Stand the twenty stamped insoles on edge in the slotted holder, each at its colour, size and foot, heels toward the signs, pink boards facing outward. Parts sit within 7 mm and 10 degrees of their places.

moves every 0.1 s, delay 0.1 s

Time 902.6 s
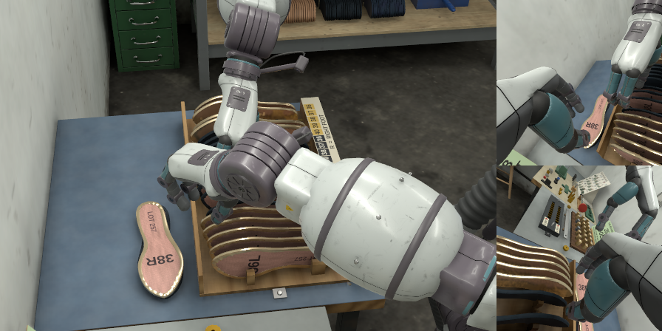C541 R489714486482598494480491402063t521516654i529599655m506600655e512668629 L481697449497598521580515442035t521470653i530414654m506414654e602664367

R476506512499519498500t500498500
R476506509498519498500
R477507506499519497500
R477507503499519497500e498506491
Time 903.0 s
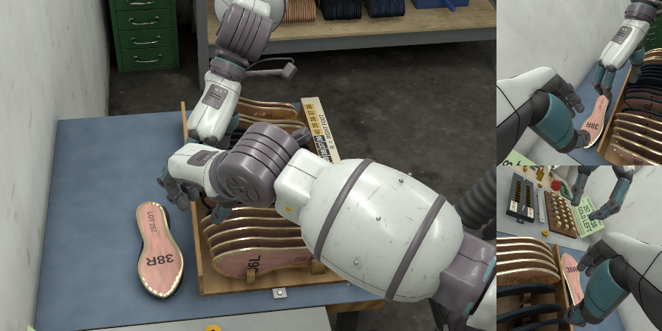C541 R479716490485599497454490412074t521510654i529605655m506605655e514673630 L481697449497598521580515441035t521470653i530414654m506414654e602664367

R477506499499519498500
R478506496499518498500
R479506493499518498500
R478506491499519498500
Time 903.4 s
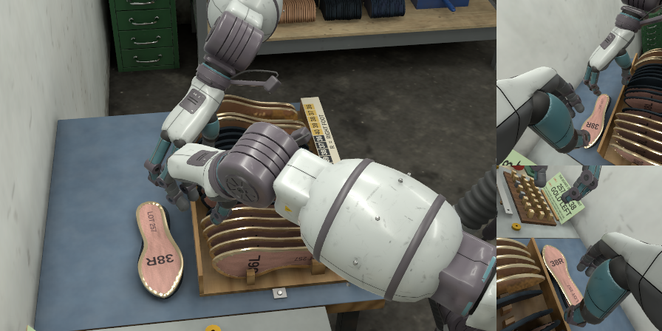C541 R469719491489599499431491428074t521510654i529605655m506605655e513676625 L481697449497598521580515441035t521470653i530414654m506414654e601664367

R479507488499519498500
R479508487499519497500e493506471
R479511487499518497500
R481519488499517498500
